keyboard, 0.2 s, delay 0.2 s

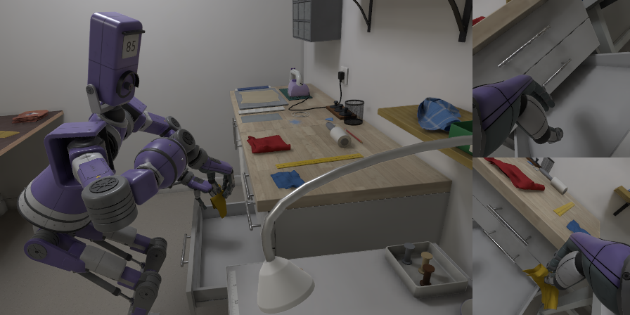R -83 514 906, 5 100 1, 95 -5 32, 0, tips 14 40 124, 21 50 125, 5 48 126, -13 47 121. L -167 733 1177, 24 97 -5, -94 24 26, 42, tips 15 -18 124, 21 -75 125, 4 -76 125, -12 -76 122. Base. Camera 1368, -3 40 91, 100 8 0

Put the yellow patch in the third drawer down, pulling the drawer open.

R> d2 f46 w2 i1 l3 L> d13 r44 s4 i1 e6 j2
